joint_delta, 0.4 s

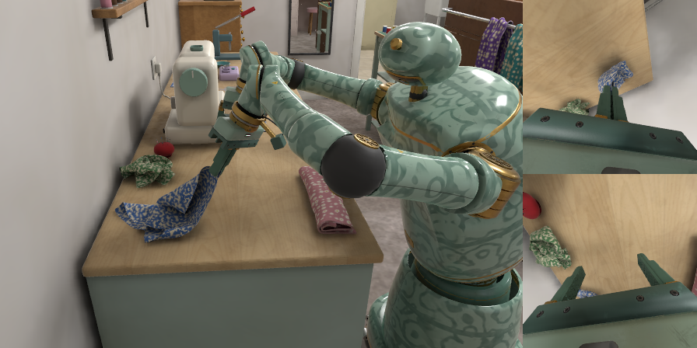R joints 124 38 -74 103 134 -129 22, 615 -171 255, 25 0 -97, -97 2 -25, 95. L joints 135 26 -88 97 116 -105 62, 661 80 279, 48 -4 -88, 60 74 29, 2. Torso joints 67. Base. Camera 622 902 686, -6 -89 -46, -100 7 0

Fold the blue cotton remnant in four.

L539519555488622446345498 B500500500
